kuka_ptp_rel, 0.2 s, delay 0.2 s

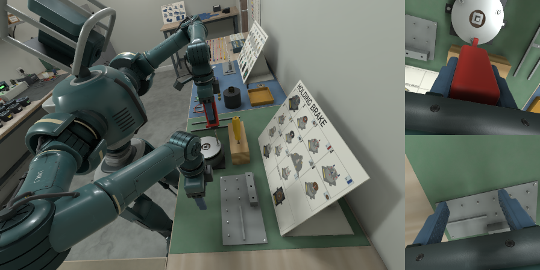R joints 114 53 -121 123 -84 72 -121, 374 -210 123, 0 1 -100, -11 99 1, 70. L joints 110 25 -95 107 -71 88 -91, 387 48 236, -1 0 -100, -14 99 0, 42. Torso joints 423. Base. Camera 526 -527 637, -24 73 -64, 97 14 -20

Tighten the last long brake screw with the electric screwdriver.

L: PTP_REL {A1 0.69, A2 0.41, A3 0.77, A4 -0.80, A5 0.89, A6 1.23, A7 -0.89}
L: GRIP(31.9)
